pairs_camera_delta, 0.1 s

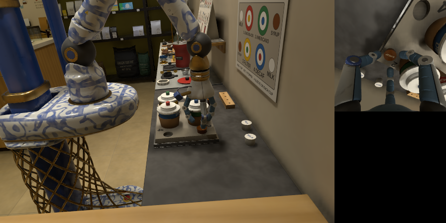R 117 30 784, 9 90 42, -6 -42 91, 46, tips 0 -32 147, 27 16 146, -27 15 146. Base. Camera 453, -9 -90 -43

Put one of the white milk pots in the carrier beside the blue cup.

position x=-1 y=-30 z=-14 rotation rx=+0.0 ry=+0.0 rz=+0.1 grip=-1 index index_x=+0 index_y=+0 index_z=+0 middle middle_x=+0 middle_y=+0 middle_z=+0 | base forward=+0 left=+0 turn_left=+0.0
